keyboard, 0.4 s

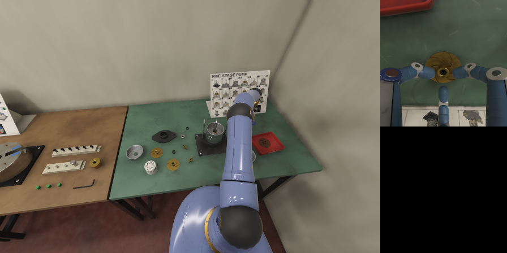R 351 730 652, 0 100 1, -93 0 37, 33, tips 0 -25 133, 22 12 133, -21 12 133. Base. Head -9 49. Camera 1617, 0 75 66, 100 0 0

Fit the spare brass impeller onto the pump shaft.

> f17
